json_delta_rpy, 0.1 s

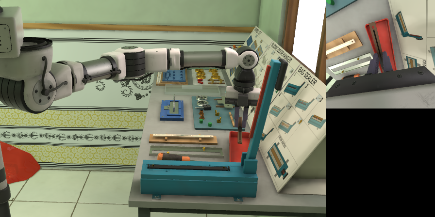R 883 164 916, 0 0 -100, 90 -43 0, 13. Base. Camera 311 -921 1423, 25 90 -36, 96 -27 1

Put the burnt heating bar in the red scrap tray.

{"arm": {"position": {"x": 1.3, "y": 0.9, "z": -1.6}, "grip": 0.09}}
